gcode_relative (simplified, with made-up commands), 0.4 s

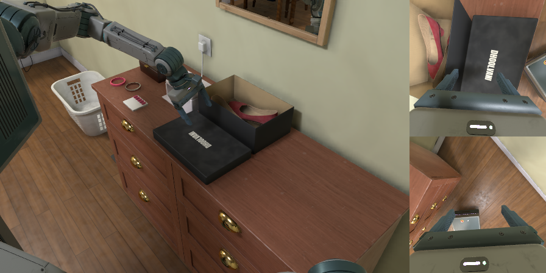R 726 -240 188, 0 0 -100, 0 -100 0, 110. L 451 494 131, 38 4 -92, -59 -75 -28, 90. Camera 603 -441 799, -11 77 -63, 99 11 -4

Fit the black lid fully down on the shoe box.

T1 G91 G1 X0.4 Y1.0 Z0.0
T2 G91 G1 X-34.6 Y-52.1 Z-33.9 A12.4 B-0.8 C0.2 S89.8
